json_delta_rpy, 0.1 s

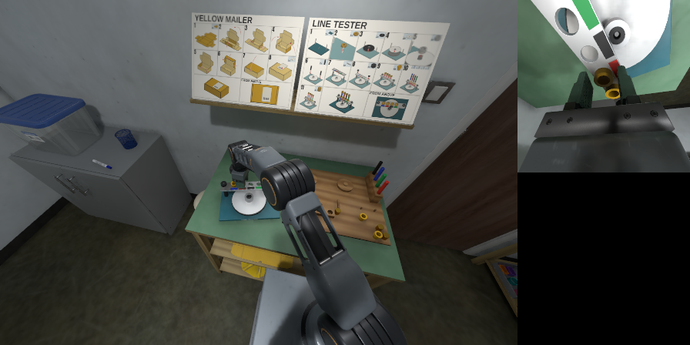R 515 375 120, -1 0 -100, -100 3 1, 41. Base. Camera 17 184 773, 65 15 -74, 22 -98 0

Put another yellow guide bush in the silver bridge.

{"arm": {"position": {"x": -4.1, "y": -12.7, "z": 5.1}, "grip": 0.47}}
